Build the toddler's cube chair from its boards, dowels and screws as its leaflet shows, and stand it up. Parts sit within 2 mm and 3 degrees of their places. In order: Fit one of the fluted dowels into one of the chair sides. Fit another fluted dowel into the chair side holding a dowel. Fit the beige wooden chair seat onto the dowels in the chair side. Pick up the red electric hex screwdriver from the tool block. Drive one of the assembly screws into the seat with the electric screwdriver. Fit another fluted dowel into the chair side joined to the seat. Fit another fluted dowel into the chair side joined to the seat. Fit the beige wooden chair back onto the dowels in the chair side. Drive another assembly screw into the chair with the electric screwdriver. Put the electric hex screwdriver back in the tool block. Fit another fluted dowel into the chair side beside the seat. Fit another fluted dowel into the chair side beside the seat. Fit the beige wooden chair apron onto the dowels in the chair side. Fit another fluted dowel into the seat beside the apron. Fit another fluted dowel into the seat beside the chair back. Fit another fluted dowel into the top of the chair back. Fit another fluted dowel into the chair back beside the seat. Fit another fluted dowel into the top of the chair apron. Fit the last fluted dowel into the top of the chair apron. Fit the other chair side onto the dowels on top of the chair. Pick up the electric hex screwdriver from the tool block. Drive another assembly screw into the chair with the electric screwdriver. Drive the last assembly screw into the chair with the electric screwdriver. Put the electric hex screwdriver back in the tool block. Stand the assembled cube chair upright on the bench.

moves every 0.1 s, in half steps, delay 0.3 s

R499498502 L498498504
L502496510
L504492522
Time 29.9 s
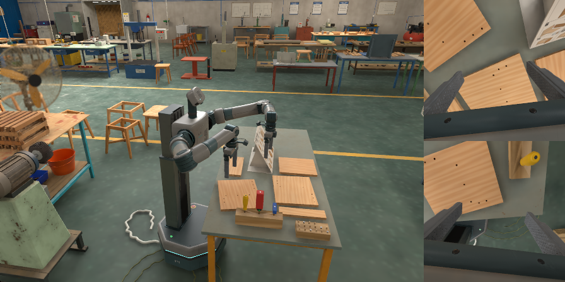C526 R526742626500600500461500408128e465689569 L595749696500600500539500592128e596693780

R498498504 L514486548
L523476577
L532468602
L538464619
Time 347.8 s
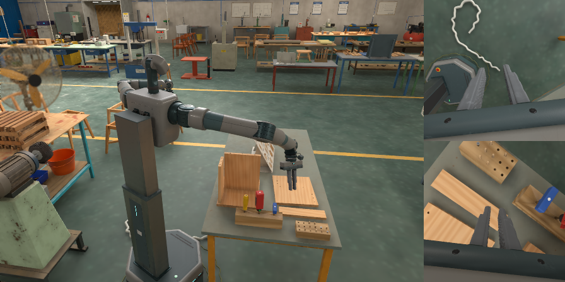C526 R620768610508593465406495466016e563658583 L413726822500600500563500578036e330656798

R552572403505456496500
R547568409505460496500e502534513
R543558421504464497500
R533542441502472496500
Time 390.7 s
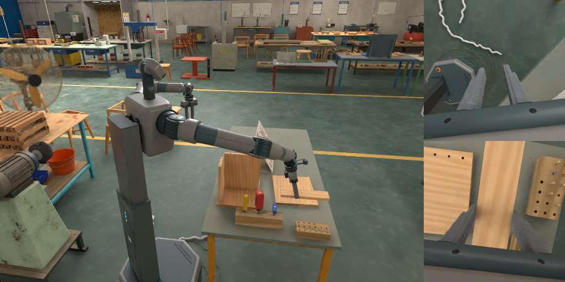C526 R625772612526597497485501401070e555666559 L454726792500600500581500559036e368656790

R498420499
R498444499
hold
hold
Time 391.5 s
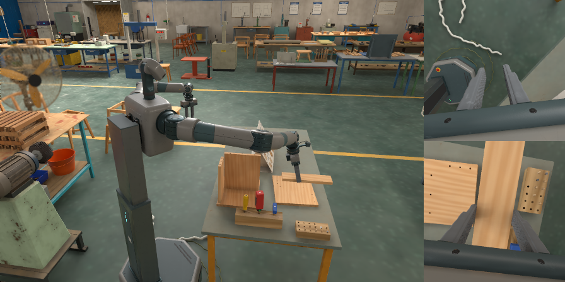C526 R625745612525597497485501401070e554655552 L454726792500600500581500559036e368656790

B495492487
B490484472
B485475458
B481468446
B476462436
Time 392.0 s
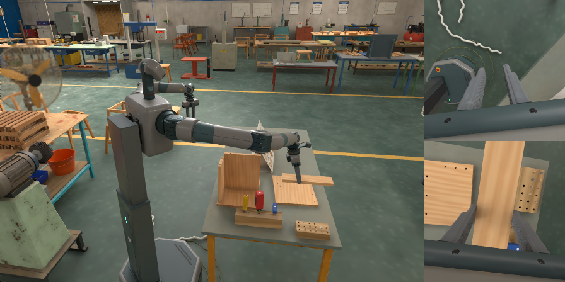C526 R625745606525597495483500402070e553655549 L458727789500600499582500557036e371656789

B473459429
B472457425
B472457425
B473459428
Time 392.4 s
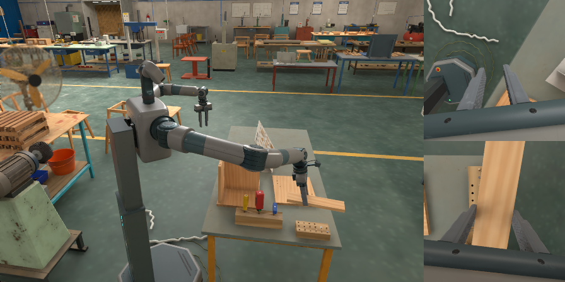C526 R620746551524597492466500406070e541655512 L486726760500600500591500542036e397656777

B476463434
B480468443
B484474454
B489482468
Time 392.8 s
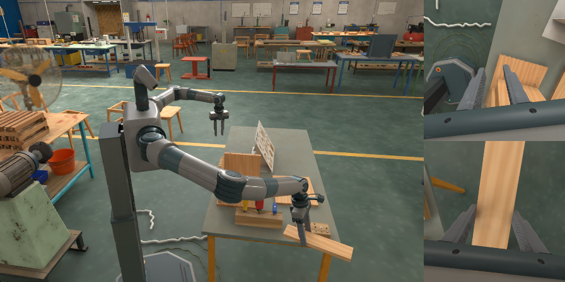C526 R599745485522597487447501415070e513654463 L513726717500600500598500522036e430656753

B494490483
hold
hold
hold
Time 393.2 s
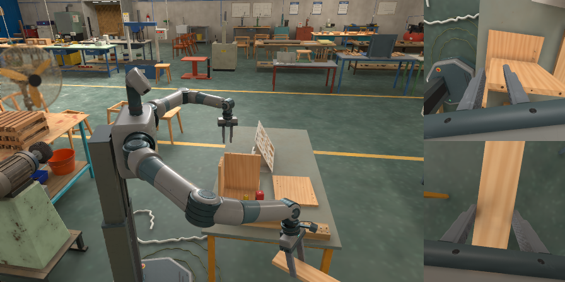C526 R581746450521597485437501422070e491655436 L524725691500600500600500510036e449656735

hold
hold
hold
hold
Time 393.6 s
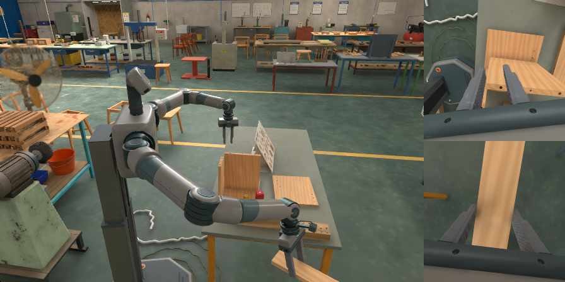C526 R581745451520597484437500422070e490655435 L525726692500600500600500509036e450656733

hold
hold
hold
hold
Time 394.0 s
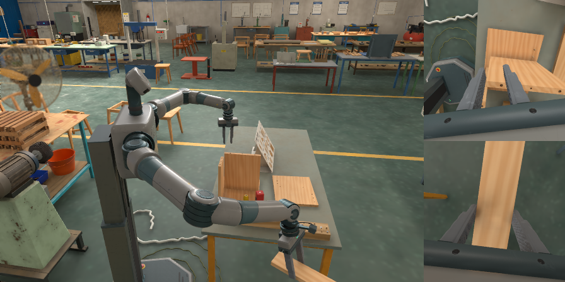C526 R581745450520597484437501422070e489655434 L525726691500600500600500509036e450656733

hold
R494492511498496499500 L496498500500500500509
R493488523495490497500 L497498501
R490482549491478495500
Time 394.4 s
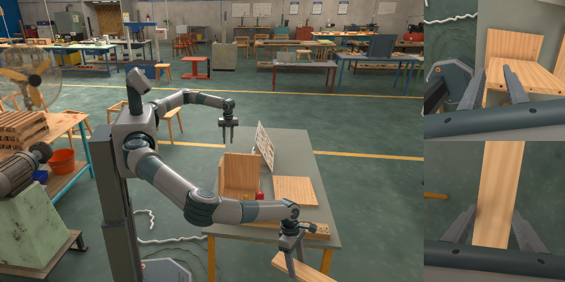C526 R581745450520597484437501422070e490655434 L525726692500600500600500509036e450656733

R486474571487468491500
R481466598483458489500
R476460616480450490500
R477458628479444489500
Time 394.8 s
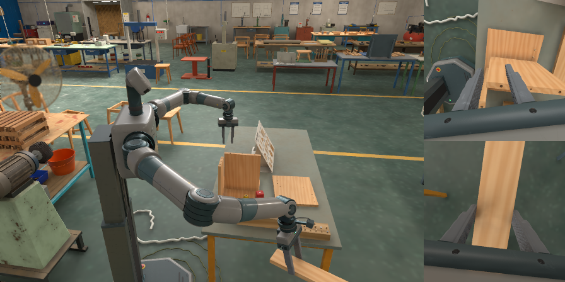C526 R580744455523596483443499418070e489654434 L525726692500600500600500509045e450656733

R477458632479442489500e527482525
R477458632477442488500e534480531
R475458631477444488500e536478535
R475456631477444488500e541480542
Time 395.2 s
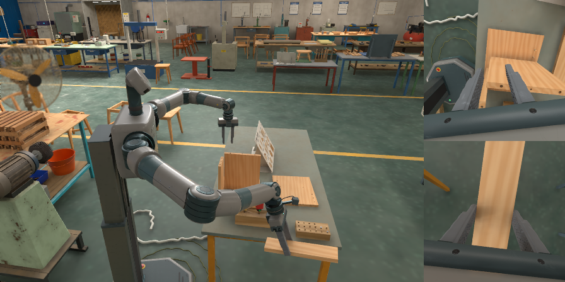C526 R577738474535592480470491405070e490652435 L525726692500600500600500509045e450656733

R474458633479442489500e542484544 L496498498
R475454636480442487500e547480553 L501494494495498502500
R473456635480442487500e548478559 L505492487487494504500
R474458633478442486500 L509488473471488508500
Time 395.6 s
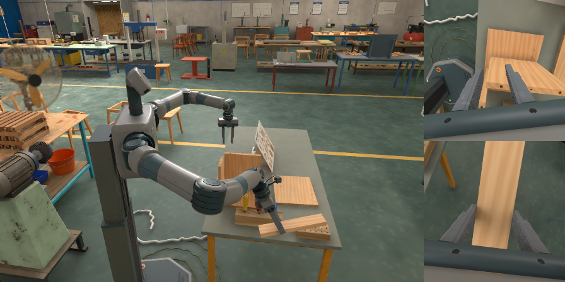C526 R573731497548586482502478402070e495648440 L525726692500600500600500509045e450656733

R473458635477442488500 L515482463458484512500
R473458635477444488500 L520476452445478514500
R472456636478444486500 L525470443437474517500
R472456636480442487500 L529466440434472520500
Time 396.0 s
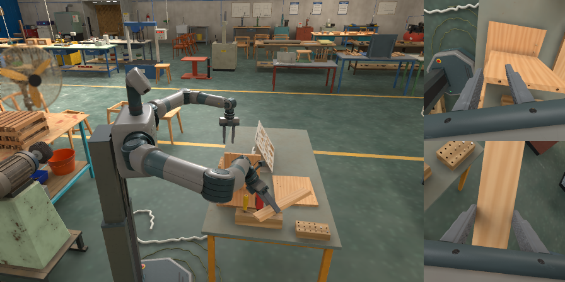C526 R569724520559580490533465412070e503644449 L526725689497599490599504513045e451656733

R472456636480442487500e542464585 L530462439432472519500
R470456636480442487500e538460587 L532460438431472520500
R471458634478442486500e535458593 L533458441431472520500
R468458635478442486500e531460593 L535456441431472520500
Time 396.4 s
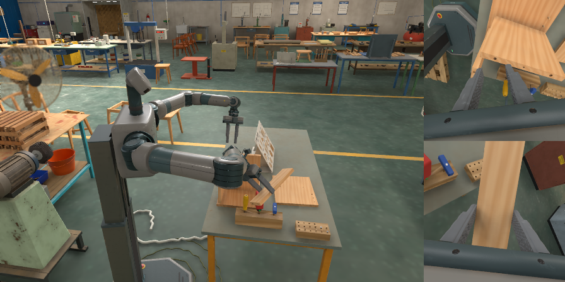C526 R565717544566575500556451434070e512640462 L531720680491588454595522523045e453659732

R468458635480442487500e525456592 L534454443430472518500
R468458636480444487500 L536454444430472518500
R468458632480444487500 L537454447432472519500
R469462621481448488500 L537452450431472520500
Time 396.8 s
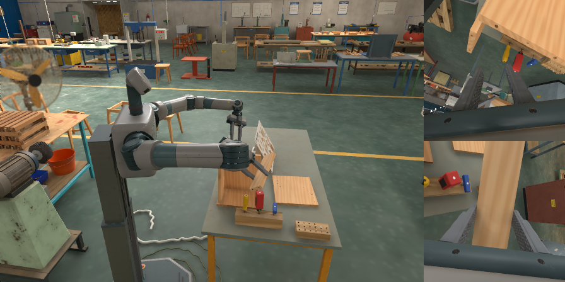C526 R561710568569571513570439464070e518632477 L537713670491561421586544525045e457666729

R473466603485456490500 L537454450434472520500
R479474575490468493500 L532462442442476517500
R486480549494478495500 L526470437455480513500
R493488523497488496500 L516480439
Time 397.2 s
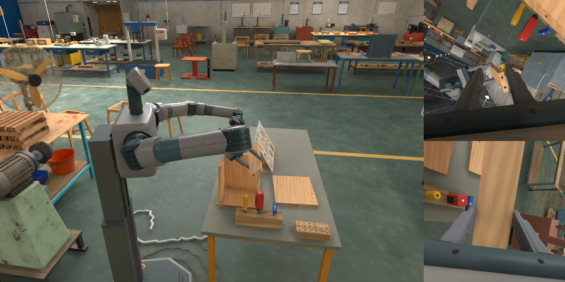C526 R556704590567569527573431496070e521624493 L543706662501525403577562516045e458675727

L508488450487494502500
R496496500 L502494470
hold
hold
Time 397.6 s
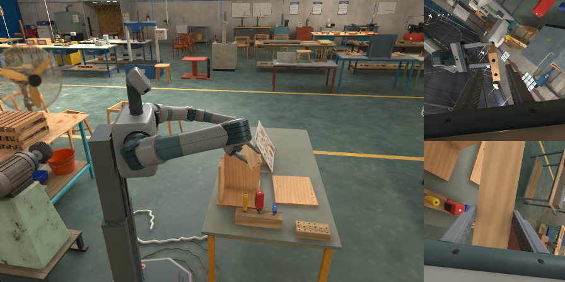C526 R554702599565569532570430508070e521620500 L548701652510501401571570508045e457684724

hold
R497496496503500499500
hold
hold
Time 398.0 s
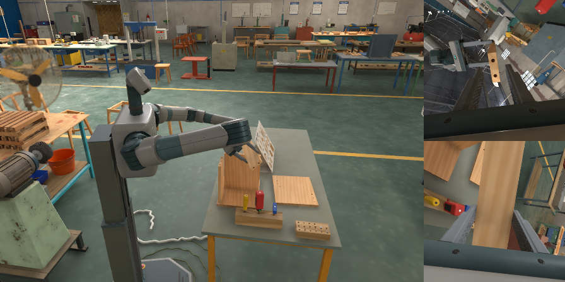C526 R554702599565569532570429508070e521620501 L548701650511500401571570507045e457685724

L497496496
hold
hold
hold
